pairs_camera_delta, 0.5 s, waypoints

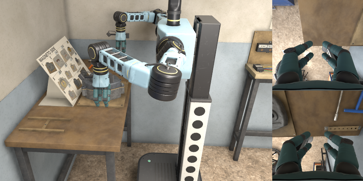R -98 -257 1566, 0 88 48, 7 -48 88, 35, tips 18 -26 131, 19 25 131, -19 25 131, -19 -25 131. L -139 45 999, -1 88 48, 7 -48 88, 23, tips 18 20 131, 19 -20 131, -19 -19 131, -19 20 130. Base. Camera 1520, 0 -88 -47

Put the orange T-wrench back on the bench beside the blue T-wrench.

R: position x=+4 y=+0 z=-4 rotation rx=-0.3 ry=+0.2 rz=-0.6 thumb thumb_x=+0 thumb_y=+0 thumb_z=+0 index index_x=+0 index_y=+0 index_z=+0 middle middle_x=+0 middle_y=+0 middle_z=+0 ring ring_x=+0 ring_y=+0 ring_z=+0 | L: position x=+0 y=+0 z=+0 grip=+1 thumb thumb_x=+0 thumb_y=+1 thumb_z=+0 index index_x=+0 index_y=+0 index_z=+0 middle middle_x=+0 middle_y=+0 middle_z=+0 ring ring_x=+0 ring_y=+0 ring_z=+0 | base forward=+0 left=+0 turn_left=+0.0
